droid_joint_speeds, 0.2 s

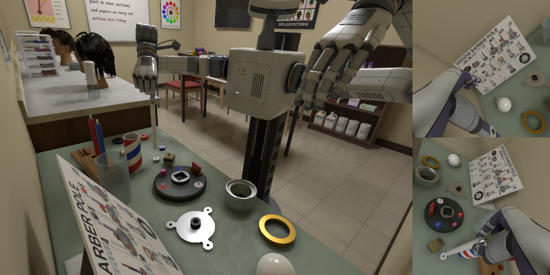R joints 85 54 -61 112 91 -77 8, 509 -159 262, 0 0 -100, 64 77 0, 3, tips 15 33 124, 16 57 126, 7 45 63, -10 43 56, -22 41 51. L joints 110 68 -71 99 91 -91 20, 520 360 383, 0 0 -100, -98 20 0, 96, tips 15 12 123, 21 -106 124, 4 -106 125, -13 -107 122, -28 -104 102. Torso joints 573. Base. Camera 932 446 470, -69 -58 -44, -66 75 5

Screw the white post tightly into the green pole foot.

[0.09, -0.43, -0.09, 0.19, -0.28, -0.05, 0.62, 1.00, 0.009, 0.002, -0.001, 0.000, 0.000, 0.000, 0.000, 0.000, 0.000, 0.000, 0.000, 0.000, 0.000, 0.000, 0.000, 0.00, 0.00, 0.00, 0.00, 0.00, 0.00, 0.00, 0.00, 0.000, 0.000, 0.000, 0.000, 0.000, 0.000, 0.000, 0.000, 0.000, 0.000, 0.000, 0.000, 0.000, 0.000, 0.000, 0.000, 0.000, 0.000, 0.00]
